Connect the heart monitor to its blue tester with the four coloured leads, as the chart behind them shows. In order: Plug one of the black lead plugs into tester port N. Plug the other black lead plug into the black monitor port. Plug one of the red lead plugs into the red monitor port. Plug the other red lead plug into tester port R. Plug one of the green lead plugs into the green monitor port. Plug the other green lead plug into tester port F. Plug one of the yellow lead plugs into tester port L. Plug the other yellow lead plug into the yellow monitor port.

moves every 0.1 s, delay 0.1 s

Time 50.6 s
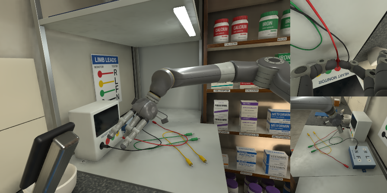C511 R477572398442580486476466409005t500483658i530612667m500511661r470606670e616514400

R491512497499502500500t500514491i500503498m500478486r500498501
R496506499i500503498m500478485r500496502
R499502500t500511493i500500499m500482489r500492504
Rt500510494i500498502m500485491r500492504
R500500500i500496502r500493504
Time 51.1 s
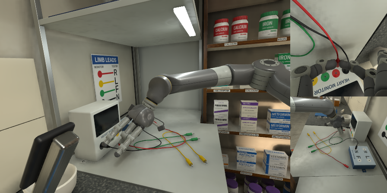C511 R473576396441580486473464410005t500483658i530609669m500511661r470601673e613516401

R499499500i500493504
R496498503500499500500
R491498505i500493504
R487498507499499499500i500494503r500499500
R485497508500498499500
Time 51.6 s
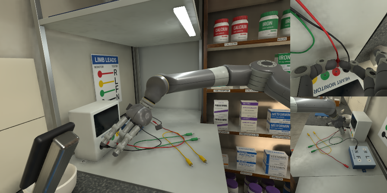C511 R470576398442580485474464410005t500483658i530601674m500511661r470595676e610517401

R486498508
R488499506i500497501
R491499504
R493499502i500497501
R494500502
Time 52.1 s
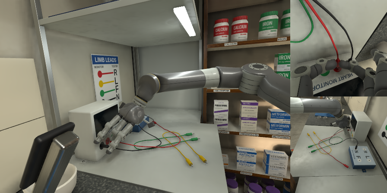C511 R464575401443580484475464410005t500483658i530596676m500511661r470594676e602519400

R494499502
R494499501t500512493m500482489
R495500501t500514491m500479486
Rt500516490m500476484
Rt500517488m500474481
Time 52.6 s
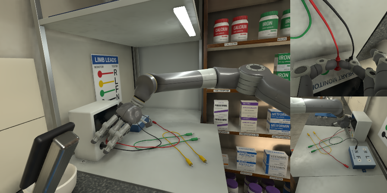C511 R461575402442580484475465410005t500483658i530595676m500511661r470595676e599520399

Rt500519487m500471479
Rt500520486m500470478
hold
hold
hold
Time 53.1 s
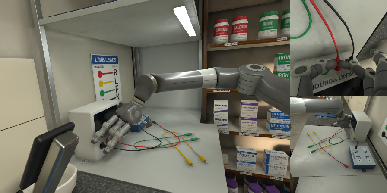C511 R461575402442580484475465410005t500483659i530595676m500511661r470595676e599520399

hold
hold
hold
Rt500517488m500476483
R500499500t500507496m500490495
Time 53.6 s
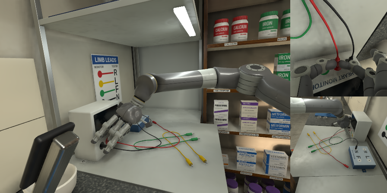C511 R461575402442580484475465410005t500483659i530595676m500511660r470595676e599520399

Rt500499500m500501500
R501500499t500498500m500502500
R503501498500501500500t500496500m500504500
R506502497500502500500t500495500m500505500
R507504495500503501500t500498500i500514493m500505500r500513493
